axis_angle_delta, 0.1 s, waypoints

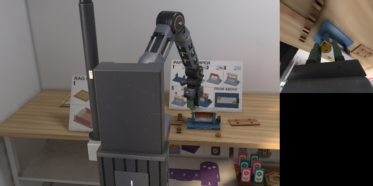R 396 -204 111, 0 0 -100, 75 -66 0, 35. Base. Camera -1130 -235 799, 91 19 -37, 19 -98 -4

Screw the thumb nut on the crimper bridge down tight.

position: 0.0 0.0 0.0; rotation: 0.00 0.00 1.00 29.2; gripper: 3.6
base: 0.0 0.0 0.0
